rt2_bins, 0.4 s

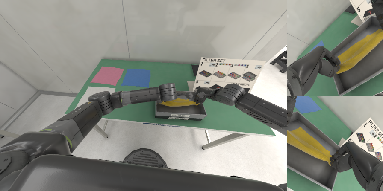R 454 -299 123, 0 0 -100, 99 10 0, 0, tips 17 35 123, 24 45 124, 5 39 121, -10 43 56, -22 42 51. L 447 -92 122, 2 0 -100, -100 7 -2, 0, tips 18 -33 123, 25 -46 124, 5 -40 122, -10 -43 56, -22 -42 51. Base. Head 6 52. Camera 68 5 630, 61 7 -79, 10 -99 0

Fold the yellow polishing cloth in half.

0 145 127 146 128 128 128 255 128 128 128 128 128 128 128 128 128 128 128 128 128 128 128 144 129 146 128 128 128 255 128 128 128 128 128 128 128 128 128 128 128 128 128 128 128 128 128 128 128 128
